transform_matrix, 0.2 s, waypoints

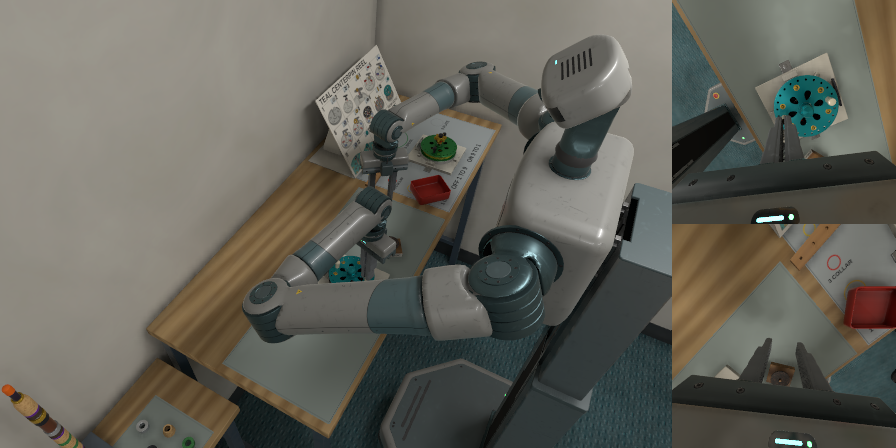R 492 -241 105, 0 0 -100, -79 -61 0, 45. L 403 21 84, 1 0 -100, 96 -29 1, 4. Base. Camera 85 754 1139, 33 -59 -73, -87 -49 -1
right matrix: 0.613 -0.790 0.003 0.492 -0.790 -0.613 0.003 -0.241 0.000 -0.004 -1.000 0.105; gripper: 0.045
left matrix: 0.288 0.958 0.006 0.403 0.958 -0.288 0.001 0.021 0.003 0.006 -1.000 0.084; gripper: 0.004
base: 0.000 0.000 0.000

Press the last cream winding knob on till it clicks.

right matrix: 0.613 -0.790 0.002 0.493 -0.790 -0.613 0.003 -0.241 -0.001 -0.003 -1.000 0.105
left matrix: 0.286 0.958 0.003 0.404 0.958 -0.286 0.004 0.023 0.004 0.002 -1.000 0.074; gripper: 0.007
